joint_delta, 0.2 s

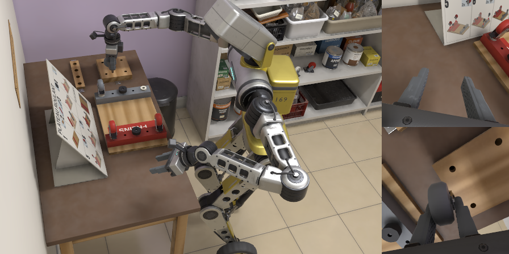R joints 85 39 -80 58 -97 94 22, 572 -326 922, 0 0 -100, -7 -100 0, 26. L joints 103 103 -110 137 -114 37 22, 403 305 969, 73 -30 -61, -37 -93 0, 50. Torso joints 377. Base. Camera 475 1341 2169, -12 -71 -70, -99 9 8

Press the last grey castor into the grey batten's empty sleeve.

R494527506580503509646474 B500500500
